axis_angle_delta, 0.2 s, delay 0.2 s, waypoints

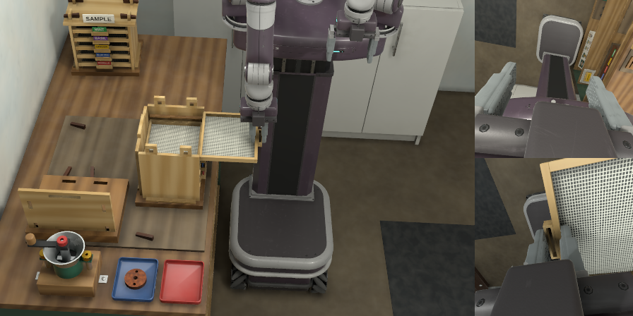R 375 -136 204, 0 5 -100, 0 -100 -5, 19. L 273 87 413, 0 0 -100, 0 -100 0, 94. Base. Camera 1657 -195 1457, -69 0 -72, -3 100 3

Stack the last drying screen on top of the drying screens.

right position: 0.0 -0.5 0.0; rotation: 0.88 -0.45 0.13 0.7; gripper: 0.0
left position: 0.0 0.1 0.0
base: 0.0 0.1 0.0
